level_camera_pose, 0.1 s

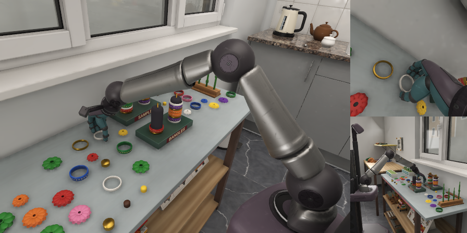R -242 521 680, 0 100 1, -74 -1 68, 57, tips 15 10 125, 21 83 126, 4 81 125, -12 79 122, -27 80 109. Base. Camera 536, 4 53 85, 100 -8 0
R440630420500600501426499568057t500500500i500500500m500500500r500500500l500500500 B500500500

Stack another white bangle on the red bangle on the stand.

R439632421500600500426500568039t500505500i500496500m500496500r500499500l500499500
